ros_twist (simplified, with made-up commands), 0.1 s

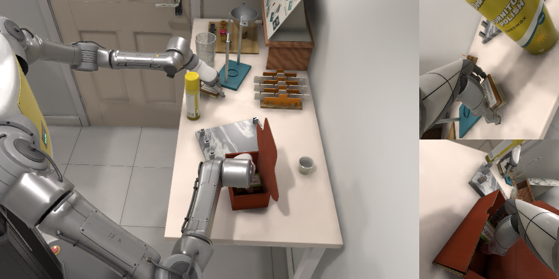R 658 -176 23, 36 -10 -93, 29 96 0, 30, tips 13 17 134, 17 77 136, 7 49 68, -11 47 60. L 726 288 18, 29 23 -93, -62 79 0, 67, tips 9 6 134, 17 -107 135, 6 -47 80, -11 -43 72. Base. Camera 262 -780 1011, 27 61 -74, 92 -39 0

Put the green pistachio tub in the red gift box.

right_twist: {linear: {x: 0.000, y: 0.000, z: 0.000}, angular: {x: 0.00, y: 0.00, z: 0.00}}
right_gripper: {position: 0.029}
right_thumb: {thumb_x: 0.000, thumb_y: -0.042, thumb_z: 0.000}
right_index: {index_x: -0.002, index_y: 0.040, index_z: 0.000}
right_middle: {middle_x: 0.000, middle_y: 0.000, middle_z: 0.000}
right_ring: {ring_x: 0.000, ring_y: 0.000, ring_z: 0.000}
left_twist: {linear: {x: 0.000, y: 0.000, z: 0.000}, angular: {x: 0.00, y: 0.00, z: 0.00}}
left_gripper: {position: 0.059}
left_thumb: {thumb_x: 0.000, thumb_y: 0.000, thumb_z: 0.000}
left_index: {index_x: 0.000, index_y: 0.010, index_z: 0.001}
left_middle: {middle_x: 0.000, middle_y: 0.000, middle_z: 0.000}
left_ring: {ring_x: 0.000, ring_y: 0.000, ring_z: 0.000}
cmd_vel: {linear: {x: 0.000, y: 0.000}, angular: {z: 0.00}}
